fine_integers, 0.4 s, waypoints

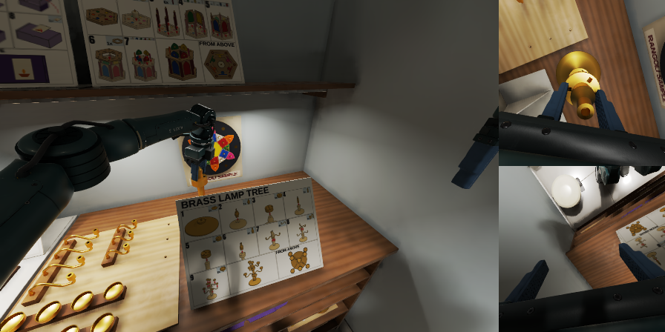R 349 -400 416, -1 0 -100, 0 100 0, 110. L 627 193 251, 6 22 -97, 97 -25 0, 42. Base. Head 1 29. Camera 120 2 566, 87 2 -49, 2 -100 0
34900,-40040,41623,-2,-31272,33,11000,62741,19297,25064,-23603,-18340,-2732,4197,0,0,0,172,5091

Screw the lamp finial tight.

34904,-40044,41657,-2,-31272,33,11000,62742,19297,25054,-23398,-18871,-2670,4197,-5,11,0,172,5091
